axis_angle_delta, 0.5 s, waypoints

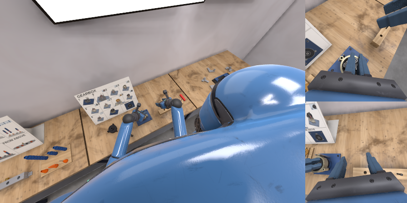R 443 -290 136, 63 11 -77, 17 -99 0, 60. L 435 -134 98, 31 -58 -75, -88 -48 0, 12. Base. Camera 90 -31 881, 45 -24 -86, -47 -88 0

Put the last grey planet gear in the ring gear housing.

right position: 0.0 0.0 0.0
left position: 0.0 0.0 -0.3; rotation: -0.32 0.94 0.15 0.2; gripper: 0.0
base: 0.0 0.0 0.0
